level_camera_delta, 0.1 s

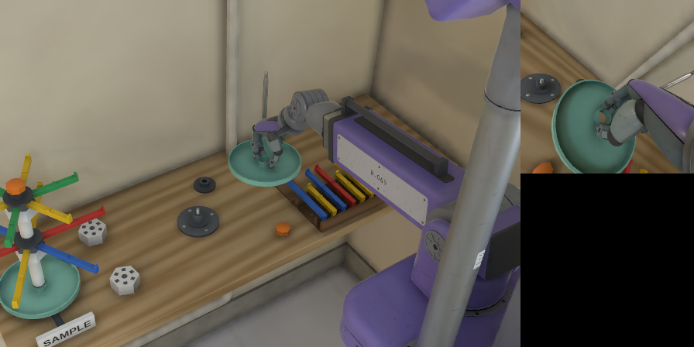R 52 1158 1356, -2 100 -6, -62 4 78, 25, tips 15 27 122, 24 68 123, 6 67 123, -8 28 64, -17 31 57. Base. Camera 1297, 2 66 75, 100 -3 0

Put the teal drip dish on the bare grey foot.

R451524462500504499485t502520493i499489498m499490496r500500499l500500501 B500500500
